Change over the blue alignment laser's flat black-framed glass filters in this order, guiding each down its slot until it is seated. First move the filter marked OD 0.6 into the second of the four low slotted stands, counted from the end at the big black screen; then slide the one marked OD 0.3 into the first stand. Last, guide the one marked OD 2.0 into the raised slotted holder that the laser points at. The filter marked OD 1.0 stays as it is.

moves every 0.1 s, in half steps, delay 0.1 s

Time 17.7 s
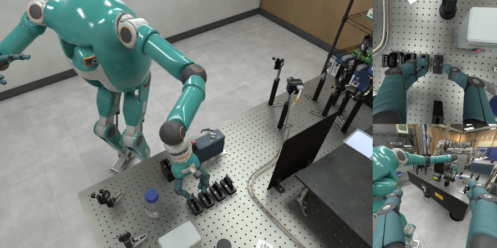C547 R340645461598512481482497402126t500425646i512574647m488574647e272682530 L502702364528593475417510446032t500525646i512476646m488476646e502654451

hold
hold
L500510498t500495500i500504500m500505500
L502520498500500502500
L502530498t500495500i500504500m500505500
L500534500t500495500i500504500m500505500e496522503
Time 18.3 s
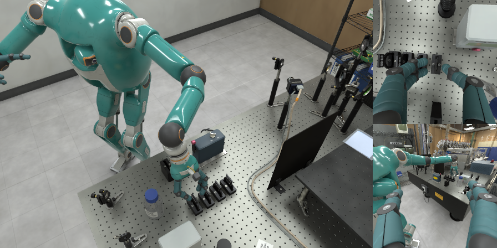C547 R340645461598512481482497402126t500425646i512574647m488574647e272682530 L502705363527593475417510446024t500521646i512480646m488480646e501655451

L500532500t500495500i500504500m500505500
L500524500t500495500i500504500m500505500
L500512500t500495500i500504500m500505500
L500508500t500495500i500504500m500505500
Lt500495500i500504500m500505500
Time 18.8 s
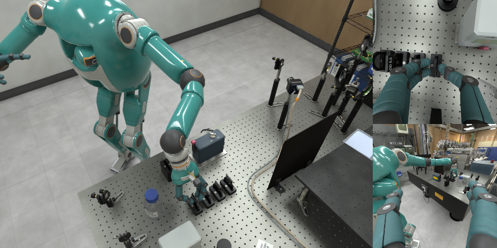C547 R340645461598512481482497402126t500425646i512574647m488574647e272682530 L502711363527593475417510446010t500513646i512485646m488487647e500659451

Lt500495500i500504500m500505500
L500500500t500495500i500504500m500505500
Lt500499500i500505500m500501500
Lt500498499i500501500m500502499
Lt500487494i500508497m500510496
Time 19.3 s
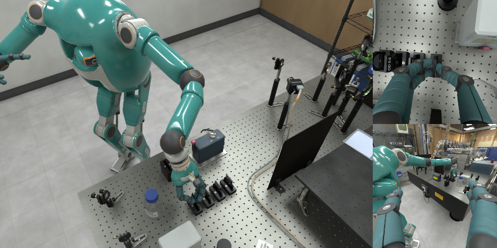C547 R340645461598512481482497402126t500425646i512574647m488574647e272682530 L502711363527593475417510446003t500510646i512490647m488490647e500659451

L500498500t500476487i500515492m500518491
L500484500t500470481i500522488m500524487
L500468502
L496458509m500524487
L486458519
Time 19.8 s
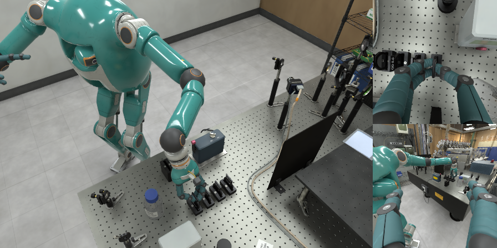C547 R340645461598512481482497402126t500425646i512574647m488574647e272682530 L502707364527593475417510445000t500507645i512490646m488491647e502656451

L469458541
L455460560e531484533
L444462577e534484538
L441466583e529486533
L442476585
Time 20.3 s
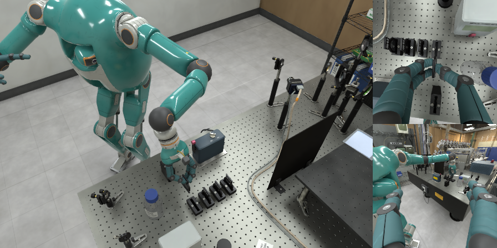C547 R340645461598512481482497402126t500425646i512574647m488574647e272682530 L492697376527593474417509446000t500507645i512490646m488491647e508652457

L444484579e522482526
L458494564e516474519
L472502542e511480512
L486502521
L495502507
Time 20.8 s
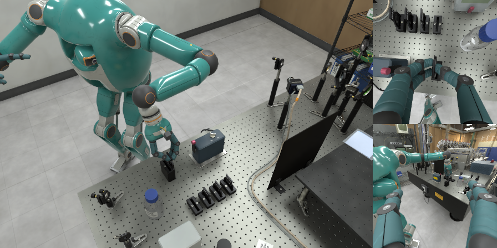C547 R340645461598512481482497402126t500425646i512574647m488574647e272683530 L479693394527593474417509445000t500507645i512490646m488491647e513647464

hold
hold
L493506506504504499500
L486510511504506497500
L487512509502504498500
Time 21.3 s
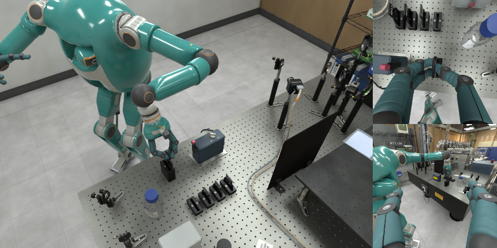C547 R340645461598512481482497402126t500425646i512574647m488574647e272682530 L478694395527593476416510447000t500507645i512490646m488491647e513647464

L495516503502502500500
L498518500
L500518498
L500518500
L500516500
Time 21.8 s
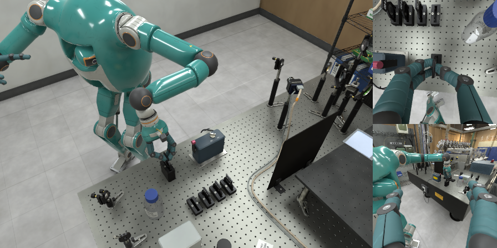C547 R340645461598512481482497402126t500425646i512574647m488574647e272682530 L477699396527593476415511448000t500507645i512490646m488491647e513649463

L500514500t500473483i500522488m500525487
L500512500
L500508500
hold
hold
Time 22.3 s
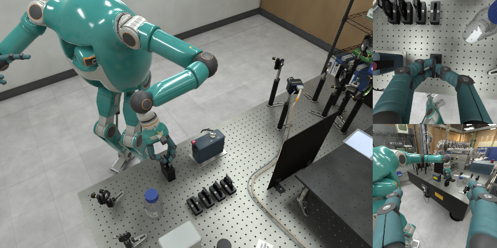C547 R340645461598512481482497402126t500425646i512574647m488574647e272682530 L477701396527593476415511448000t500507645i512491646m488492647e513649464

L500504500500500500500t500479488i500517492m500519491
L500500500t500493497i500506498m500507498
Lt500501500i500499500m500499500
Lt500502500i500498500m500498500
Lt500503500i500497500m500497500
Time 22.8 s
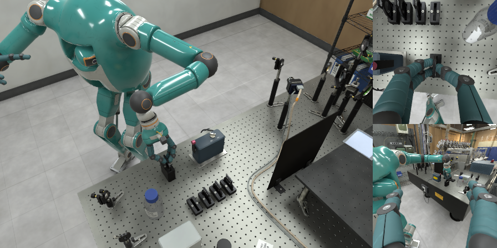C547 R340645461598512481482497402126t500425646i512574647m488574647e272682530 L477701396527593476415511448002t500509646i512489646m488490647e513649463

Lt500503500i500496500m500496500
Lt500507500i500494500m500495500
Li500497500
L500496500t500505500i500498500m500497500
L500484500t500511500i500491500m500490499
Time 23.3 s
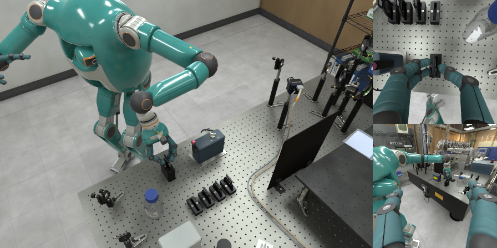C547 R340645461598512481482497402126t500425646i512574647m488574647e272682530 L477701396527593476415511448016t500517646i512484646m488484647e513649464

L500466502t500518500i500483500m500482499
L500444508t500524500i500476500m500476500
L497428517t500519500i500481500m500480500e507440505
L492422532m500488500e508424509
Re500500500 L485428548e509444516
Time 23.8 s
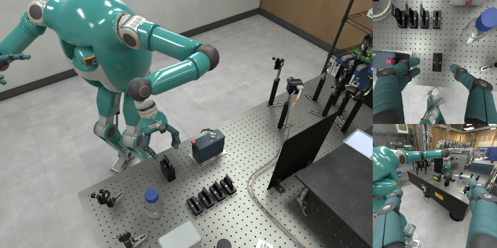C547 R340645461598512481482497402126t500425646i512574647m488574647e272682530 L476685399527593475415511448067t500543646i512459647m488459647e514638465

Re500500500 L481440559e510466518
L483454558e508476519
L487468546e505478513
L492480530
L495490515
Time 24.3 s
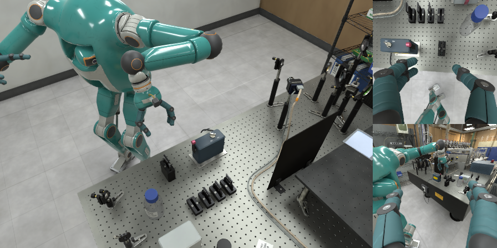C547 R340645461598512481482497402126t500425646i512574647m488574647e272682530 L472674412527593475415511448070t500544646i512458646m488457647e516632469

hold
hold
hold
hold
hold
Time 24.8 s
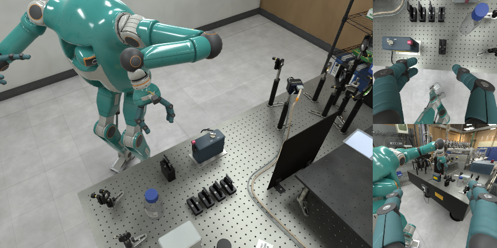C547 R340645461598512481482497402126t500425646i512574647m488574647e272682530 L472673413527593476415511448070t500544646i512458646m488457647e516632469

hold
hold
hold
hold
hold
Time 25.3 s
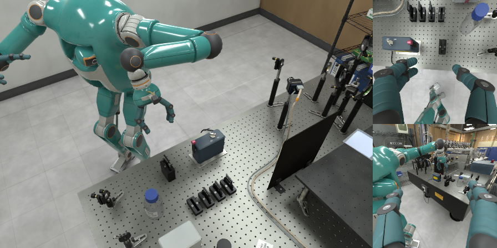C547 R340645461598512481482497402126t500425646i512574647m488574647e272682530 L472673413527593476415511448070t500544646i512458646m488457647e516632469

done
